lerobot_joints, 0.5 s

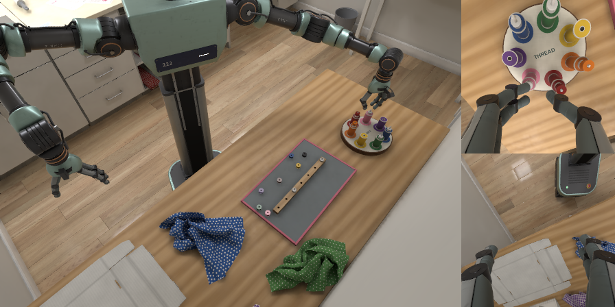R joints -19 110 112 -78 65 112, 409 -449 277, 1 0 -100, 0 100 0, 126, tips 0 -75 146, 12 74 147, -12 74 147. L joints 8 67 54 66 -84 51, 362 731 134, 1 0 -100, -10 -99 0, 25, tips 0 21 146, 12 -21 146, -12 -20 147. Torso joints 808. Base. Camera 1035 -164 1056, -57 20 -80, 37 93 -3
{"right_j1.pos": -18.7, "right_j2.pos": 110.3, "right_j3.pos": 111.6, "right_j4.pos": -77.9, "right_j5.pos": 65.2, "right_j6.pos": 112.2, "right_grip.pos": 100, "right_thumb_x.pos": 0.0, "right_thumb_y.pos": -74.9, "right_thumb_z.pos": 145.6, "right_index_x.pos": 11.5, "right_index_y.pos": 73.7, "right_index_z.pos": 146.7, "right_middle_x.pos": -11.5, "right_middle_y.pos": 73.7, "right_middle_z.pos": 146.7, "left_j1.pos": 8.4, "left_j2.pos": 66.9, "left_j3.pos": 54.0, "left_j4.pos": 66.2, "left_j5.pos": -83.6, "left_j6.pos": 51.1, "left_grip.pos": 20, "left_thumb_x.pos": 0.0, "left_thumb_y.pos": 21.4, "left_thumb_z.pos": 145.8, "left_index_x.pos": 11.5, "left_index_y.pos": -20.5, "left_index_z.pos": 146.4, "left_middle_x.pos": -11.5, "left_middle_y.pos": -20.5, "left_middle_z.pos": 146.8, "t1.pos": 807.8, "forward.pos": 0.0, "left.pos": 0.0, "turn_left.pos": 0.0}

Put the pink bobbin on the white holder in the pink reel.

{"right_j1.pos": -18.1, "right_j2.pos": 110.1, "right_j3.pos": 112.3, "right_j4.pos": -78.4, "right_j5.pos": 65.7, "right_j6.pos": 113.0, "right_grip.pos": 100, "right_thumb_x.pos": 0.0, "right_thumb_y.pos": -74.9, "right_thumb_z.pos": 145.6, "right_index_x.pos": 11.5, "right_index_y.pos": 73.6, "right_index_z.pos": 146.8, "right_middle_x.pos": -11.5, "right_middle_y.pos": 73.6, "right_middle_z.pos": 146.8, "left_j1.pos": 9.1, "left_j2.pos": 66.6, "left_j3.pos": 53.1, "left_j4.pos": 65.9, "left_j5.pos": -83.5, "left_j6.pos": 50.3, "left_grip.pos": 19, "left_thumb_x.pos": 0.0, "left_thumb_y.pos": 21.4, "left_thumb_z.pos": 145.7, "left_index_x.pos": 11.5, "left_index_y.pos": -20.8, "left_index_z.pos": 146.4, "left_middle_x.pos": -11.5, "left_middle_y.pos": -20.8, "left_middle_z.pos": 146.8, "t1.pos": 807.8, "forward.pos": -3.9, "left.pos": 6.7, "turn_left.pos": -0.6}
